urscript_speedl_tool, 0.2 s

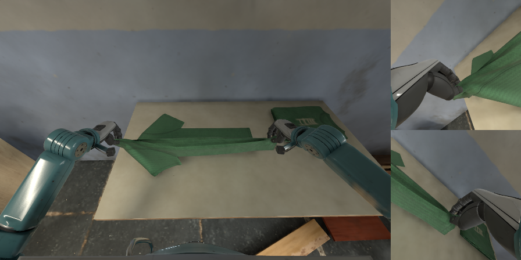R 308 486 382, 0 98 21, -1 -21 98, 0, tips 13 42 123, 24 55 125, 3 59 126. L -307 486 374, 0 98 21, 1 21 -98, 1, tips 16 -41 123, 20 -57 125, 5 -57 124. Base. Head 0 49. Camera 700, 0 75 66, 100 0 0

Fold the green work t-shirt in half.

speedl(in_tool([-0.003, 0.033, -0.113, -0.28, -0.02, -0.01]), a=5) # right
rq_move(255) # right
set_thumb([0.000, 0.000, 0.000]) # right
set_index([0.000, 0.000, 0.000]) # right
set_middle([0.000, 0.000, 0.000]) # right
speedl(in_tool([-0.004, -0.034, -0.114, 0.30, 0.01, 0.00]), a=5) # left
rq_move(255) # left
set_thumb([0.000, 0.000, 0.000]) # left
set_index([0.000, 0.000, 0.000]) # left
set_middle([0.000, 0.000, 0.000]) # left
set_base([0.000, 0.000, 0.00])
set_head([0.00, 0.00])
